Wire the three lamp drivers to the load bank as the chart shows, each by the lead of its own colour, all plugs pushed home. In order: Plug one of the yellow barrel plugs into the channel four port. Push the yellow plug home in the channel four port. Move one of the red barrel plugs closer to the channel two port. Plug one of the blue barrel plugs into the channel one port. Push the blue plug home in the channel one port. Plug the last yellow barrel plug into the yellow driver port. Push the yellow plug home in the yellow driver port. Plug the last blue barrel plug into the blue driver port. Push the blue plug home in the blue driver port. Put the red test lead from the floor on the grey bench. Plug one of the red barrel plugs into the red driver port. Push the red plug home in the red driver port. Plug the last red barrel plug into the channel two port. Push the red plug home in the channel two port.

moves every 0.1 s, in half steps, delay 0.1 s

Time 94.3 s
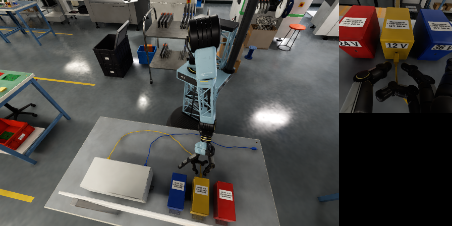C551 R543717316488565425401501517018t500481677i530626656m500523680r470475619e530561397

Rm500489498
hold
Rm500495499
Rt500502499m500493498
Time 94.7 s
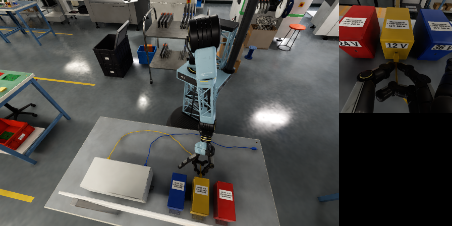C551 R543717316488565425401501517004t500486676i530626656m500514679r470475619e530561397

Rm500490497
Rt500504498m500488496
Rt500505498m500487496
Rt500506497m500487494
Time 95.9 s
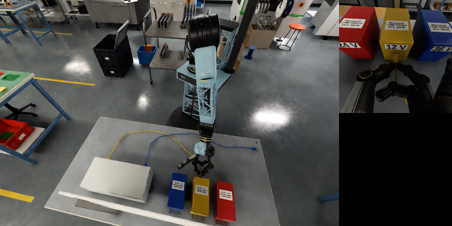C551 R542716315488566426401501517002t500486676i530626656m500512678r470475619e529561397

R497498482m500496499
Rt500504500m500494499
R494500488m500492499
R497498497
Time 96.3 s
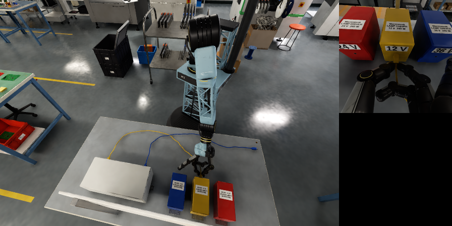C551 R543716315488566426401501517002t500487676i530626656m500512678r470475619e530561397

R499500502
R499500504
R499500504t500502498m500498498
Rt500503496
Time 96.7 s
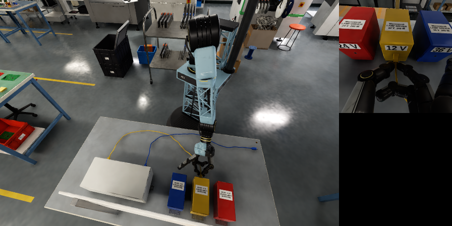C551 R543716315488565425401501517002t500486677i530626656m500512679r470475619e529561397

Rt500504495
Rt500505495m500496497
Rt500505496m500494496
Rt500500499m500507499
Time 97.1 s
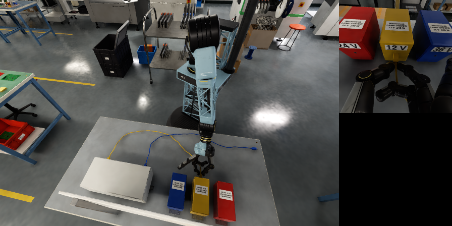C551 R543716315488565425401501517002t500487674i530626656m500512678r470475619e529561397

Rt500497501m500507499
R500498503t500494503m500507499
Rt500491504m500510501
Rt500496503
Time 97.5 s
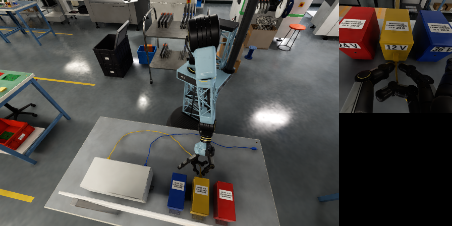C551 R543716315488565425401501517015t500482676i530626656m500521677r470475619e529561397

Rt500501500
hold
hold
hold
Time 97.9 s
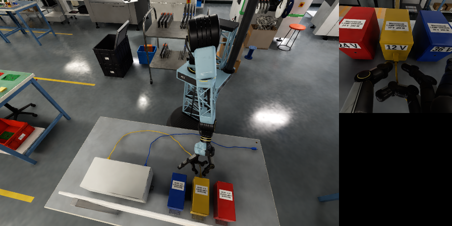C551 R543716315488565425401501517020t500483676i530626656m500526678r470475619e529561397

hold
R505488507
R511476514500498500500
R525464526500492500500
R541458536499484502500
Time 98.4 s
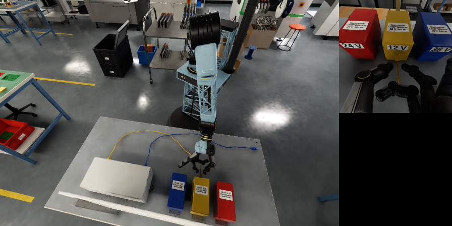C551 R546711319490565425401501514020t500483676i530626656m500526678r470475619e530557400

R559460545497474500500e502464532
R572466548494466501500e493472528
R573478546496460499500e482484519
R570486541496460499500e473494511
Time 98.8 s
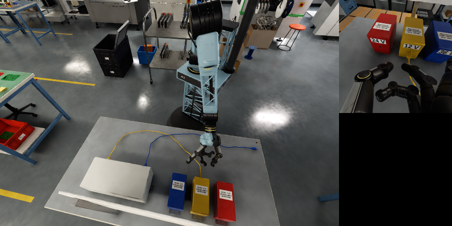C551 R558705327504563423400500494020t500483676i530626656m500526678r470475619e530551406

R568492537494460498500e467502506
R565496535494458498500e463508504
R563498530495458496500
R561500529497458497500
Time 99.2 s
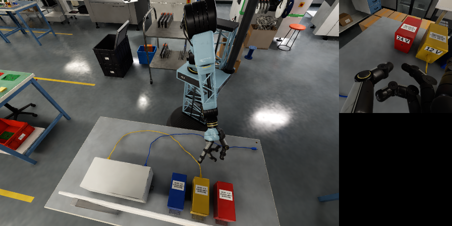C551 R572704335526561425405500467020t500483676i530626656m500526678r470475619e524552407

R560502528497458497500
R558502527498458496500
R558502527500458497500
R557504525500460497500
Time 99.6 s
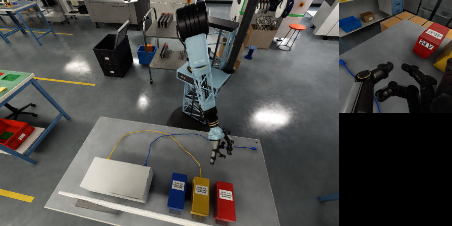C551 R584704341546559434418500443020t500483676i530626656m500526678r470475619e517554406

R559506525501458498500
R559506525501458498500e462524493
R559506522500458500500
R565508525503458500500
